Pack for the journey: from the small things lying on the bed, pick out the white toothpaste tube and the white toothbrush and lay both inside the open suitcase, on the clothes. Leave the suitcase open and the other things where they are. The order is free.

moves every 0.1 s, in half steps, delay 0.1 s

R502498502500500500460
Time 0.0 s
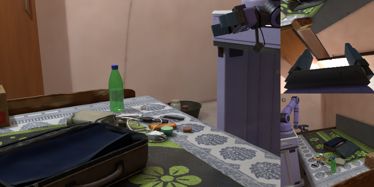C514 R560523551402518488506467406094e607415525

R494502510500506498460
R482510524500516496460
R472518538500524496468
R465524550500532494500
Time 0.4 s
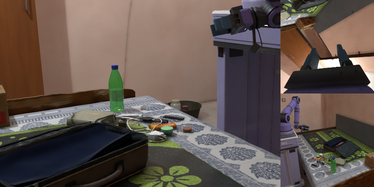C514 R557525554402519496498467406044e605415525

R465526556500536492500
R467526558498536492500
R471528558498536492500
R473528558496538490500
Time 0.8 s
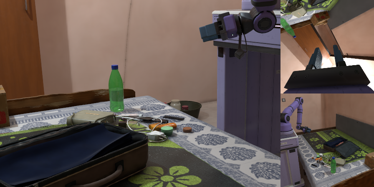C514 R550530565405524518474467409035e592418527

R477528558496538490500
R481528558496536492500
R485528556494536492500
R487528554492538492500
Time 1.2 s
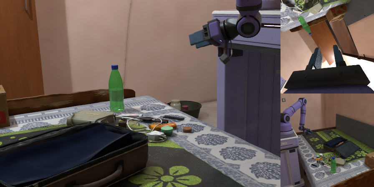C514 R544538579417532545445467423035e579421531

R491530552492536492500
R493530552490536492500
R495528548490536492500
R496530544490536492500
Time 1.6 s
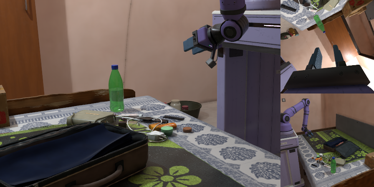C514 R542544589432539562427466441035e565423537

R498530542488536494500
R500530542488536494500
R500530540488536496500
R502532536486534496500
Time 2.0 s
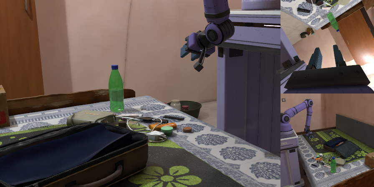C514 R541552600456549575411466470035e553425546

R502532532484534496500
R500532532484536498500
R500532528484536498500
R500532526484534500500
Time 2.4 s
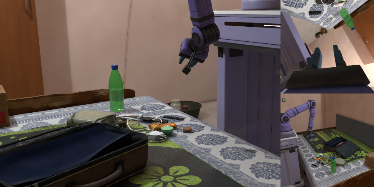C514 R541559607478558578406466499035e541427556

R498530524484534500500
R496532520484534500500e451510563
R496532518482534502500e453510563
R494532518482534504500e459510562
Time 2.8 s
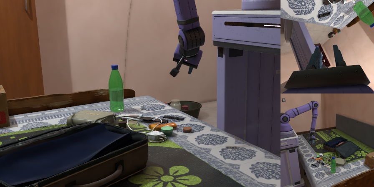C514 R540567612498568574410467527035e531429568

R490532518482532506500e463510560
R490532516482532506500
R486532514482532506500
R484532514482532508500
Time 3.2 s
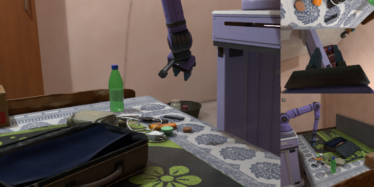C514 R538574615512577563421469553035e522432581

R480530516482534510500
R478530516482532510500
R476530516482532512500
R472530516482532512500
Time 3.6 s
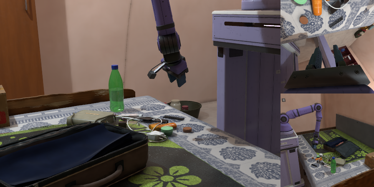C514 R533582619519586548440472575035e516434594

R468528518482530514500
R466526520484530516500
R464526522484530516500
R460526528484532518500
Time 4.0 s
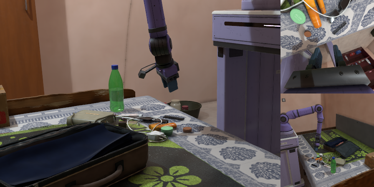C514 R525588623519593532462477590035e513437604

R458524530486530518500
R456522534488530518500
R456522536488530520500
R454520540488530522500
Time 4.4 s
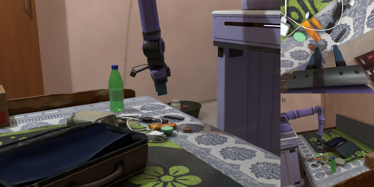C514 R516594631512598518487483598035e511441610

R452518545490530522500
R453518553492530524500e498536484
R455516556492528524500e498540484
R455516560494528524500
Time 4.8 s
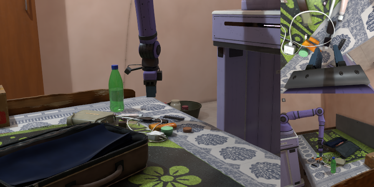C514 R505599641498599510512490599035e510447609

R455514566496528524500
R457512568496528526500
R463510568498526524500
R469506562500522520500e496534516
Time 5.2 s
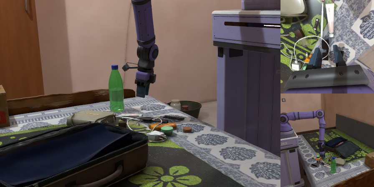C514 R495602656482598508534498594035e508456612

R478504546500518516500e498526510
R490502528500512510500e498518506
R496500514500504506500
R498498506
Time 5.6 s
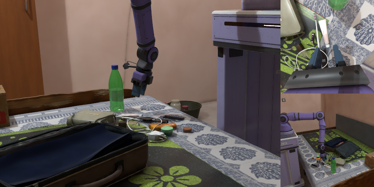C514 R491603665473596511545503589035e508461615

R500498502
hold
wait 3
R502496500
R502494498
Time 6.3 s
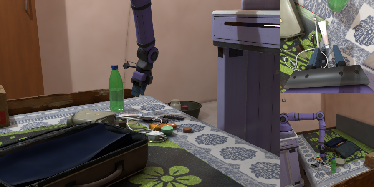C514 R491603665473596511544503590035e508462615

hold
hold
R502502500
R498522498
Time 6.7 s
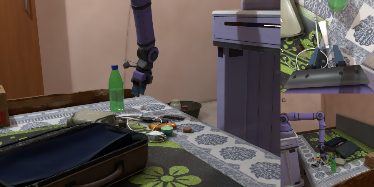C514 R491603665473596511544503590035e508461615

R492544496500498500500
R488560496
R486566494500496500500e504566504
R488556496
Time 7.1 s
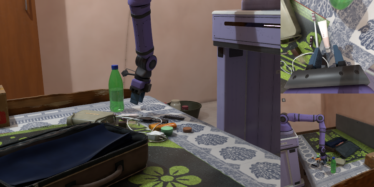C514 R488614665473596510543503590035e508469617

R490542498
R492536502
R492534502
R492528502
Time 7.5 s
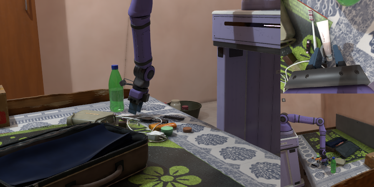C514 R486624665473596510542502591035e508480619

R496520502
R498510502
R500500500
hold
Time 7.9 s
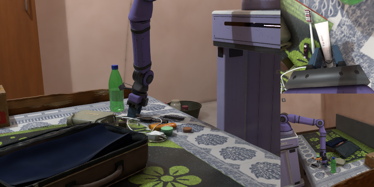C514 R485628665473596510542503591035e509485621

R502496500500500500465
hold
hold
hold
hold
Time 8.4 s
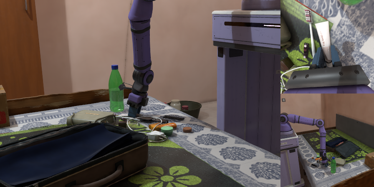C514 R485628665473596510542502591022e509484621

hold
R500470498e498478488
R500440496500498500500
R500414490500490500500
R500398484500484502500
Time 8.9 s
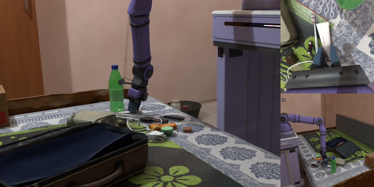C514 R485620664473596510541503591019e508479619

R496392472500480502500e500404466
R496398460500478500500e506408460
R493416440500478500500
R489434418500478500500
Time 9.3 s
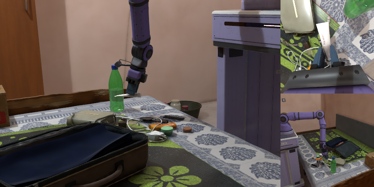C514 R484598657471595505526503596019e508458612

R489458402500478500500
R489476394500478500500e523476424
R487488392500480502500
R487494390500480502500
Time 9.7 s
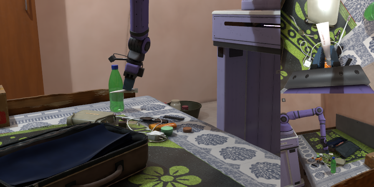C514 R481590635470595500510503599019e512448598

R487498392500478502500
R485498388500478502500e525498440
R487498390500478500500e525498444
R487498388500478500500e523498452
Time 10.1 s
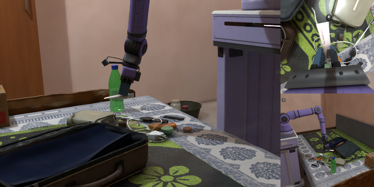C514 R478590614469595496496502600019e518446584

R489498392500480502500
R487498390500480502500
R487500390500478502500
R489500390500478500500
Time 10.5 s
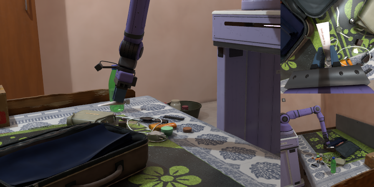C514 R474590586470595491478502597019e523446574

R489498392500478500500e506502490
R487496392498478502500
R489498390498480502500
R489500390500480500500
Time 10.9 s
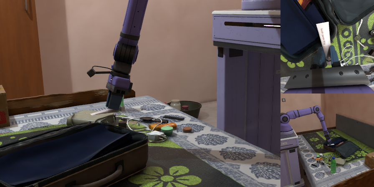C514 R471590562471595486461502592019e524446571

R489500392500478500500
R487498390498478502500
R487496388498478502500
R487496392500478500500
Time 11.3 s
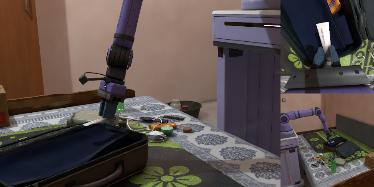C514 R468591537473595482447501585019e519451580

R489496406498480500500
R491498420498484500500
R495498444498488502500
R500498470
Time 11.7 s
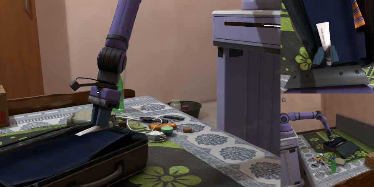C514 R465591518476595479436501577019e515463586

R502498486500498500500
R500498494
hold
R502498500
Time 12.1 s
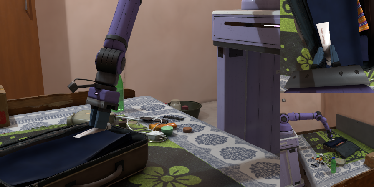C514 R464591516476595478435501576019e516466585

hold
hold
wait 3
R502496504
Re496504508
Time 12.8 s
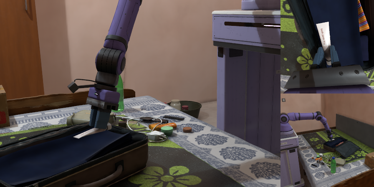C514 R465591515476595478435501576019e516466585

hold
R500498500
hold
R494508498
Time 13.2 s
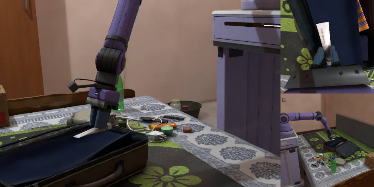C514 R465591516476595478435501576019e515467586

R482526492
R472540488502500498500
R468546486
R472544490500500500500
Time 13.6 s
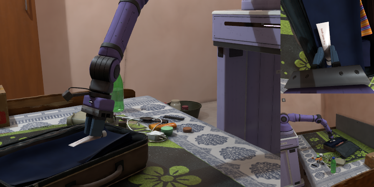C514 R461596514477595479435501576019e516477586

R482538492
R490530492
R494524492
R496516496500500500517
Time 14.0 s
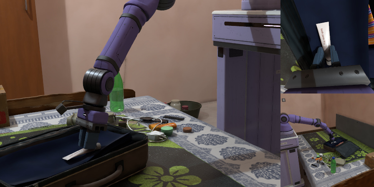C514 R456606512478595479435501576019e520492584

hold
hold
hold
hold
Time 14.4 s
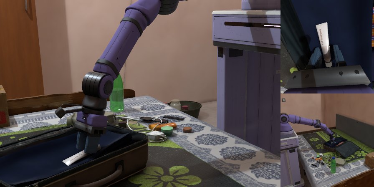C514 R455608512478595479435501576036e522496583

hold
hold
hold
hold
hold
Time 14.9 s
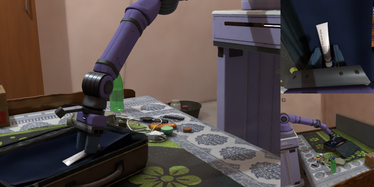C514 R455608512478595479435501576036e522496583

hold
hold
R508470504
R514442512500502500500
R518422530500510500500e466386522
